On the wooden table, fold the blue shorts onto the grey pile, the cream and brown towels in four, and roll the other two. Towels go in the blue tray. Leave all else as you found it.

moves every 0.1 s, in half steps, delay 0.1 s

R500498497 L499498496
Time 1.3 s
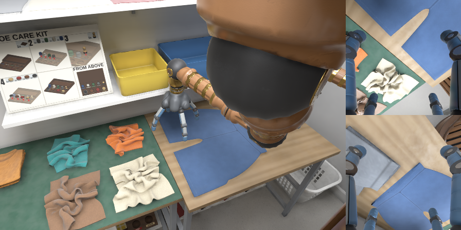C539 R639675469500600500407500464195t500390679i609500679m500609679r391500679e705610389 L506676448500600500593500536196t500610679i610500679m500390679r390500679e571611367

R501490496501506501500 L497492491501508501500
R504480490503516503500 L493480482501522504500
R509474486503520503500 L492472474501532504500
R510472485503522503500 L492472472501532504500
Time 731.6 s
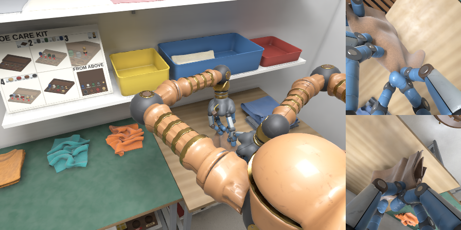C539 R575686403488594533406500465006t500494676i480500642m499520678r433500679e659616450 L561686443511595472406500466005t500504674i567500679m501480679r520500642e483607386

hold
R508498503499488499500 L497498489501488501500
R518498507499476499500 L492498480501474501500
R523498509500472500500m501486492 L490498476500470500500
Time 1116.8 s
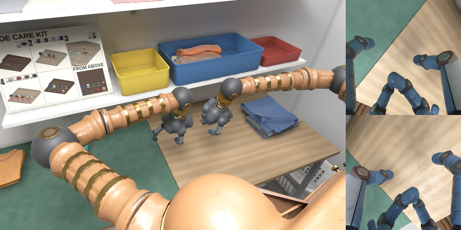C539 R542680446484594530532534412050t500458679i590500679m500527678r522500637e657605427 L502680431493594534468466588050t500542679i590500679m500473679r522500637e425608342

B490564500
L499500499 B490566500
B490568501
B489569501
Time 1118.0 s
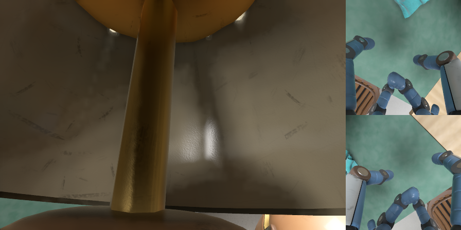C539 R462680402484594531532534412050t500458679i590500679m500527678r522500637e577605383 L421680387493594534468466588050t500542679i590500679m500473679r522500637e346608298

B492554501
B492550500
B493546500
L504498499500500500500 B494541500
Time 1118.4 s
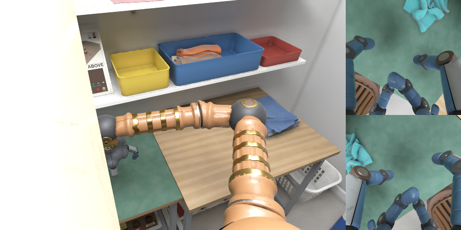C539 R440680390484594531532534412050t500458679i590500679m500527678r522500637e555605371 L400680375493594534468466588050t500542679i590500679m500473679r522500637e324608286

B495536500
B495531500
B496526500
B497520500
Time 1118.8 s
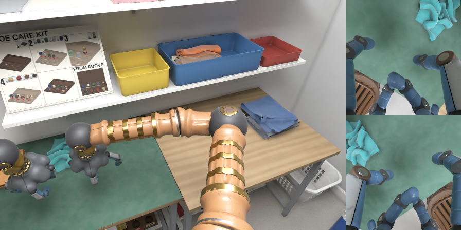C539 R425680382484594531532534412050t500458679i590500679m500527678r522500637e541605363 L385680367493594534468466588050t500542679i590500679m500473679r522500637e309608278

B498514500
B499508500
hold
hold
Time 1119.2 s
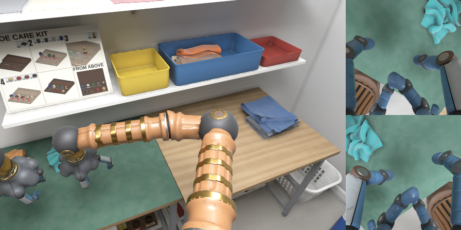C539 R419680378484594531532534412050t500458679i590500679m500527678r522500637e535605360 L379680363493594534468466588050t500542679i590500679m500473679r522500637e303608274

hold
hold
hold
R490508521503500500500 L491508523503500500500
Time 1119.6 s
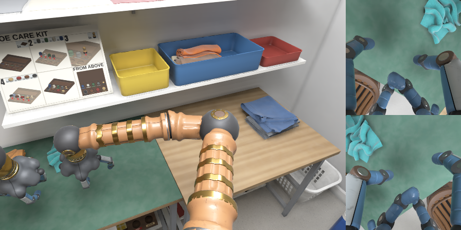C539 R419680379483594530532534412050t500458679i590500679m500527678r522500637e535605360 L379680364493594534468466588050t500542679i590500679m500473679r522500637e303608274

R480518548506500503500 L484518549506500503500
R478524558506500503500 L481524561507500504500
R479522559508500503500 L481522561508500503500
R478520555508500503500 L481520558510500502500
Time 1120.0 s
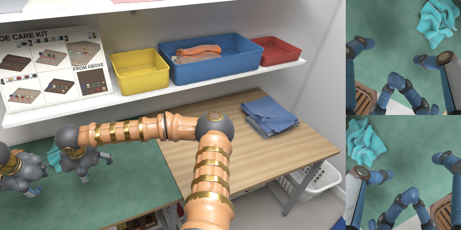C539 R415683387483593533532537413050t500458679i590500679m500527678r522500637e532607361 L376683373492593537468463587050t500542679i590500679m500473679r522500637e305611277

R478520552508502503500 L481520555508500503500
R480520553508502503500e475516503 L481520555508502503500e518510521
R478520555508500503500e470514504 L484520558510502502500
R480522556508500503500e475518503 L482520559508500503500
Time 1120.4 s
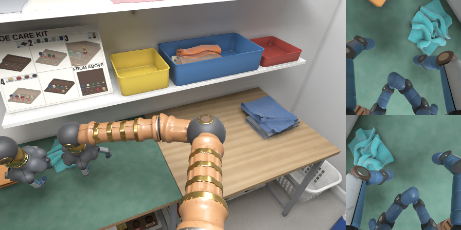C539 R410688400481591538531542415050t500458679i590500679m500527678r522500637e526611362 L372688386490591541469458585050t500542679i590500679m500473679r522500637e308613281

R478520552508500506500e472520502 L482520554508500503500
R488510531 L488510531
hold
R501496496 L503496497
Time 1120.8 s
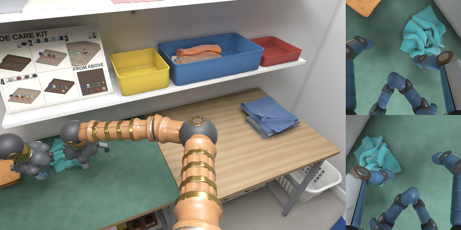C539 R406693411479589541530546416050t500458679i590500679m500527678r522500637e522613362 L368693398489589545470454584050t500542679i590500679m500473679r522500637e311616284

hold
hold
R500500500
R500500500
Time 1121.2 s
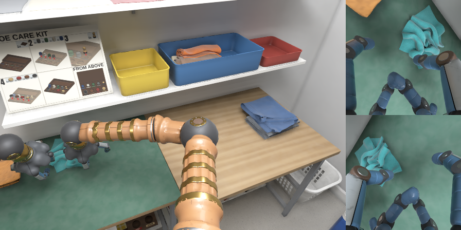C539 R406692411479588542530547417050t500458679i590500679m500527678r522500637e522613362 L368692398489588546470453583050t500542679i590500679m500473679r522500637e311616284

R500500500 L500498497
hold
hold
hold
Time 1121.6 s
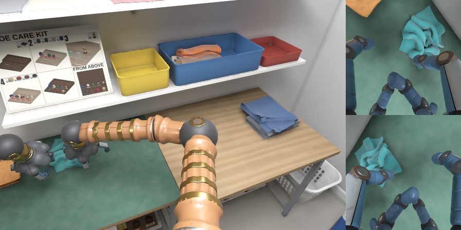C539 R406693412479588542530547417050t500458679i590500679m500527678r522500637e522614362 L368692398489588546470453583050t500542679i590500679m500473679r522500637e311616284

Lt500489501i483500501m500493499r492500511
Lr491500512
Lt500487500i494500503m500493499r491500512
Lt500491499i484500500m500493500r490500512
Li484500499m500492500r489500511
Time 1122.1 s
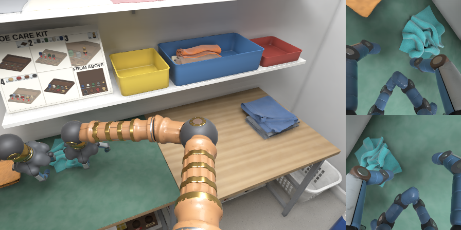C539 R406693412479588542530547417050t500458679i590500679m500527678r522500637e522614362 L368692398489588546470453583045t500531680i577500681m500467678r515500648e311616284

Li483500499m500491500r489500511
Lt500499500i484500498m500490501r488500511
Li484500497m500489501r487500510
Li484500497m500489501r487500510
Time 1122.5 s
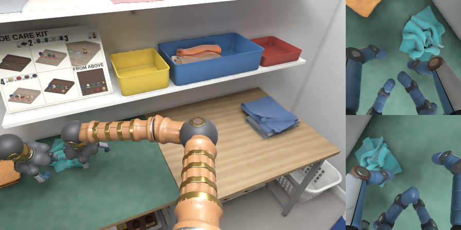C539 R406693412479588542530547417050t500458679i590500679m500527678r522500637e522614362 L368692398489588546470453583048t500525679i559500680m500458678r502500662e311616284

Li485500496m500491501r486500509
Li485500495m500494500r486500508
Li485500495m500497500r487500506
Rt500512500i490500500m500507499r496500508 Li486500495r488500505
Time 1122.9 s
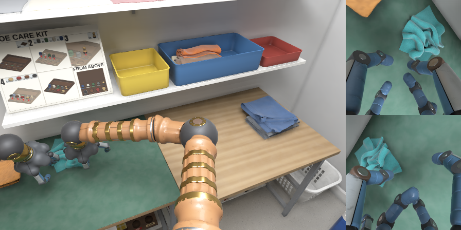C539 R406693412479588542530547417050t500458679i590500679m500527678r522500637e522614362 L368692398489588546470453583059t500525679i540500675m500446679r486500673e311616284

Rt500510502i483500501r491500512 Li488500495r489500504
Rt500512501i494500503m500507499r491500512 Li488500495r492500502
Rt500509499i489500502m500509500r490500512 Li489500496
Ri484500500m500510501r489500512 Li490500496
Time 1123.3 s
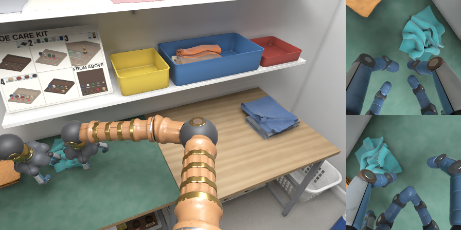C539 R406693412479588542530547417045t500469680i579500680m500533677r516500647e522614362 L368692398489588546470453583060t500525679i524500669m500445679r472500679e311616284

Ri483500500m500510501r489500511 Li490500496
Rt500501500i484500499m500511501r488500511 Li490500496
Ri484500498m500511501r487500510 Li490500495
Ri484500497m500510500r487500509 Li490500495
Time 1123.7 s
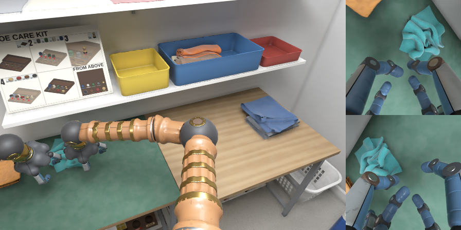C539 R406693412479588542530547417050t500475679i563500681m500545678r503500661e522614362 L368692398489588546470453583060t500525679i512500664m500445679r470500679e311616284

Ri484500496m500506500r486500509 Li490500495
Ri485500495r486500508 Li491500494
Ri485500495r486500507 Li491500494
Ri485500494r487500505 Li491500494
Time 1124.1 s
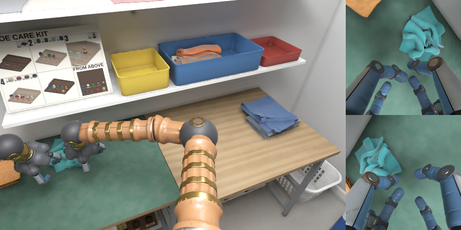C539 R406693412479588542530547417059t500475679i543500677m500554679r487500673e522614362 L368692398489588546470453583060t500525679i500500659m500445679r470500679e311616284

Ri486500494r488500504 Li491500494
Ri487500495 Li491500494
Ri489500496 Li492500493
R501496496i490500496 Li492500493
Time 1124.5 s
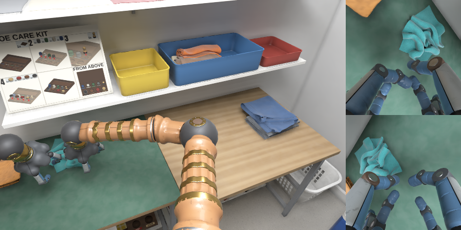C539 R406693412479588542530547417059t500475679i526500670m500554679r472500678e522614362 L368692398489588546470453583060t500525679i489500651m500445679r470500679e311616284

Ri490500496 Li492500493
Ri490500495 Li495500495
Ri490500495
Ri490500495 Li499500499
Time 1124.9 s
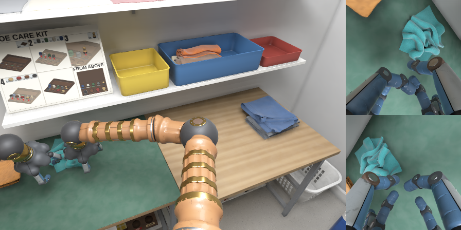C539 R406692411479588542530547417059t500475679i514500665m500554679r471500678e522613362 L368692398489588546470453583060t500525679i480500643m500445679r470500679e311616284

R496502504500498503500i491500495 L497502506501502496500
R487510515498496507500i491500495 L493510518504504493500
R483516522497494511500i491500495 L488516525506506489500
R480516525497492514500i491500495 L488518528507508487500
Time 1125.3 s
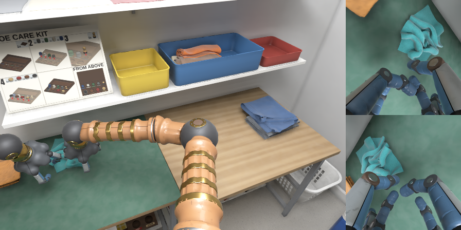C539 R405694413476588541530547417059t500475679i503500659m500554679r471500678e522615362 L367693400492588547470453583060t500525679i480500642m500445679r470500679e311618283

R480516525498492516500i491500494 L487516527507508487500
R480516525498492516500i491500494 L490514527507508487500
R480516525498492516500i491500493 L488514528507508487500
R481516524497492514500i492500493 L490516527507508487500
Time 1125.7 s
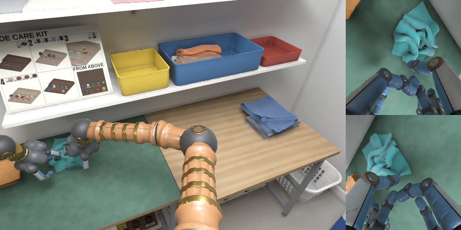C539 R399698419465586537530548417059t500475679i492500653m500554679r471500678e523622361 L365698407503586551471452583060t500525679i479500642m500445679r470500679e310624281

R481516524497492514500i492500493 L488516528509508486500
R480516525498492516500i493500493 L488516528507508487500
R480516525498494516500 L487516527507506487500
R481516524498494516500 L490516527507506487500
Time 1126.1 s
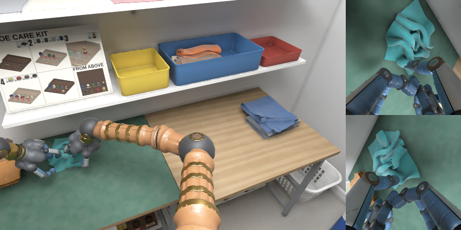C539 R394702425454583532530549418059t500475679i482500645m500554679r471500678e521628359 L363702414515582554471451582060t500525679i479500642m500445679r470500679e311630280

R480516522500494511500i499500499 L491518525507506490500
R484516521 L494516523
R487514518e466506502 L495516521501500499500
R488514517e466504502 L495514521e525504526
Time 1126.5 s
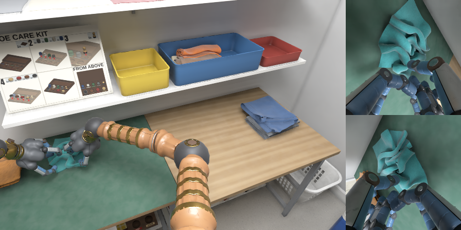C539 R389706430447579529530550419059t500475679i480500642m500554679r471500678e517633359 L361706420523579557471450581060t500525679i479500642m500445679r470500679e314635280

R490516518 L497514520
R490516518 L497514520
R488516517 L495516521
R490514518 L495516521
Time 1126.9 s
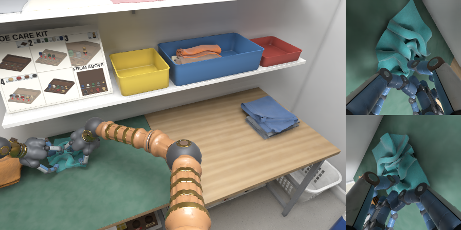C539 R386710435446579529529550419059t500475679i480500642m500554679r471500678e511634359 L360710425523579557471450582060t500525679i479500642m500445679r470500679e318636285

R491510514 L497512514
hold
L501496499
R501496496
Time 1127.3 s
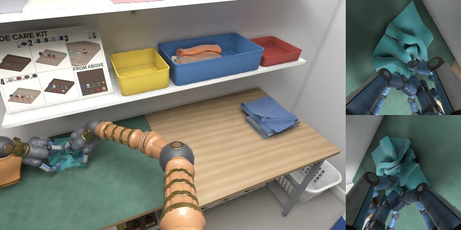C539 R385713438446579529529550418059t500475679i480500642m500554679r471500678e507636358 L359713429523579557471450582060t500525679i479500642m500445679r470500679e322638287

hold
hold
R501506499 L500506500
R500514500 L500514500
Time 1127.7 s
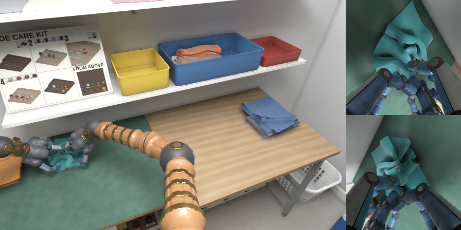C539 R385713438446579530529550419059t500475679i480500642m500554679r471500678e507636358 L359712429523579557471450581060t500525679i479500642m500445679r470500679e322638287

R500518500 L500518500
R500518500 L500518500
R500518500 L503518500
R500516500 L501516499
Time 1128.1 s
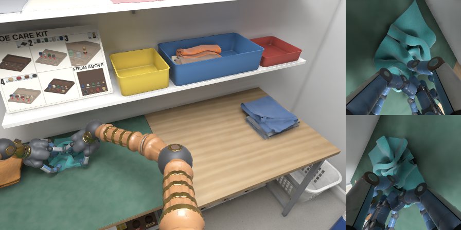C539 R384717439446579529529550419059t500475679i480500642m500554679r471500678e505638358 L359717430523579557471450581060t500525679i479500642m500445679r470500679e324640288

R501508499 L501508499
hold
hold
hold
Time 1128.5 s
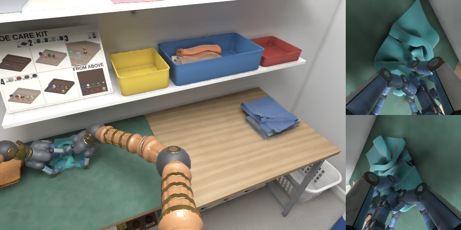C539 R384719439446579530529550419059t500475679i480500642m500554679r471500678e504639357 L359719430523579557471450581060t500525679i479500642m500445679r470500679e325641288

L500498497
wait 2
R501500499 L500500497
hold
R501500496
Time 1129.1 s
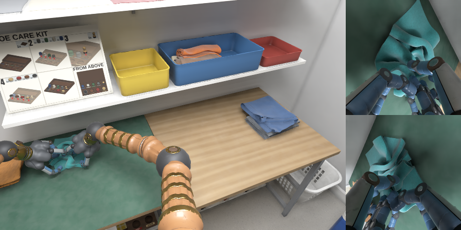C539 R384719439446579530529550419059t500475679i480500642m500554679r471500678e504639357 L359719430523579557471450581060t500525679i479500642m500445679r470500679e325641288

hold
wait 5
L501496496
hold
hold
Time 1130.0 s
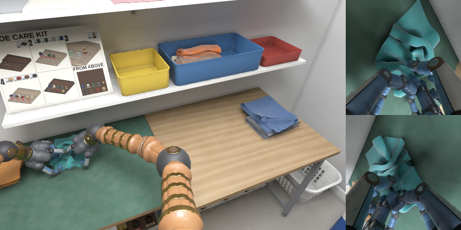C539 R384720439446579530529550419059t500475679i480500642m500554678r471500678e504640357 L359719430523579557470450581060t500525679i479500642m500445679r470500679e325641288

L503498497
hold
R500500497 L503500497
L501502499
R500500497
hold
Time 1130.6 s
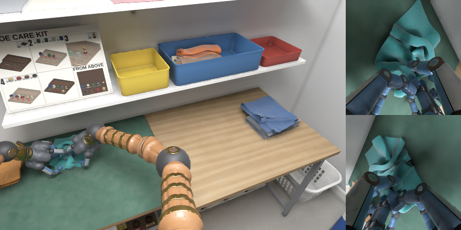C539 R384720439446579529529550419058t500475679i480500642m500554678r471500678e504640357 L359720430523579557471450581060t500525679i479500642m500446679r470500679e325642288

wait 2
R501500499 L500500497
R501502499 L500502497
R500502497
hold
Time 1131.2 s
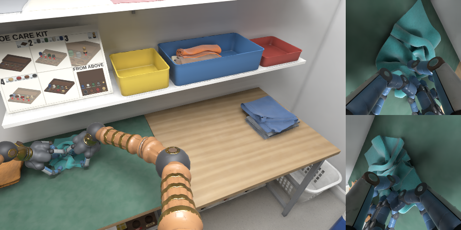C539 R384720439447579529529550419058t500475679i480500642m499553678r471500678e504640357 L359720430523579557471450582059t500525679i479500642m499446679r470500679e325642288

hold
L503502497
L501504499
hold
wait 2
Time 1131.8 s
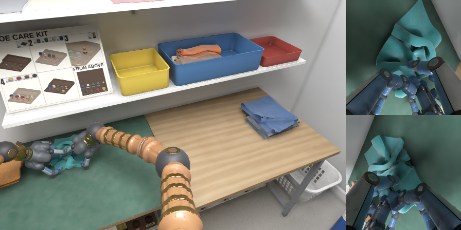C539 R384720439447579529529550418058t500475679i480500642m499553678r471500678e504640357 L358720430523579556471450582059t500525679i479500642m499447678r470500679e325642288

R511500492 L499502487e497498497
R521500485 L496502476
R526500481 L493500470
R526498481e523500500 L492498469
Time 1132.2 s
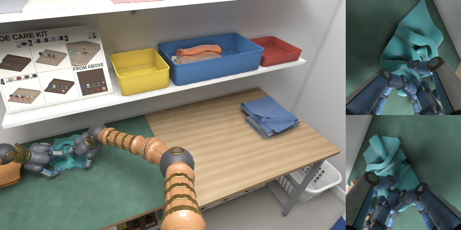C539 R387721437447579530529550419056t500475679i480500642m498551678r471500678e507640357 L358721427523579557470450581056t500525679i479500642m498450678r470500679e323641287

R526498483m502504501 L491498467
R524498482 L492498469
R521498479 L496498470
R520498475 L500500469
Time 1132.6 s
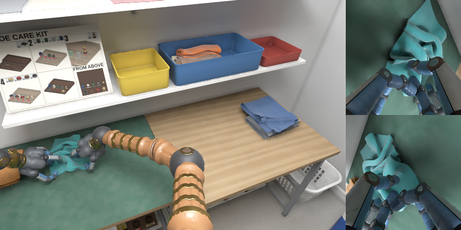C539 R392720434446579530529550419056t500475679i480500642m499551678r471500678e515640356 L356721421523579557470450581056t500525679i479500642m498450678r470500679e318642281

R519498473 L502500467
R519500473 L502500467
R519500473 L502500467
R520498475 L502498467
